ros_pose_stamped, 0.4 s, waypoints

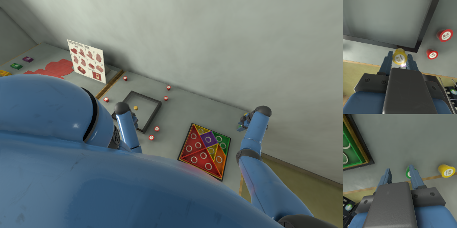R 607 -298 64, 0 6 -100, 100 -5 -1, 50. L 277 405 110, 0 1 -100, 2 -100 -1, 39. Base. Camera 91 27 850, 45 20 -87, 41 -91 0
right_pose: {position: {x: 0.6069, y: -0.2983, z: 0.0644}, orientation: {x: -0.724, y: -0.689, z: -0.021, w: 0.024}}
right_gripper: {position: 0.0503}
left_pose: {position: {x: 0.2768, y: 0.4050, z: 0.1098}, orientation: {x: -1.000, y: -0.008, z: 0.002, w: 0.006}}
left_gripper: {position: 0.0393}
base: {forward: 0.0000, left: 0.0000, turn_left: 0.000}

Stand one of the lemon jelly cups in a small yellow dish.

right_pose: {position: {x: 0.6398, y: -0.3273, z: 0.0584}, orientation: {x: -0.732, y: -0.682, z: 0.001, w: 0.000}}
right_gripper: {position: 0.0495}
left_pose: {position: {x: 0.3355, y: 0.2998, z: 0.0998}, orientation: {x: -1.000, y: -0.008, z: 0.002, w: -0.004}}
left_gripper: {position: 0.0369}
base: {forward: -0.0001, left: 0.0000, turn_left: 0.000}
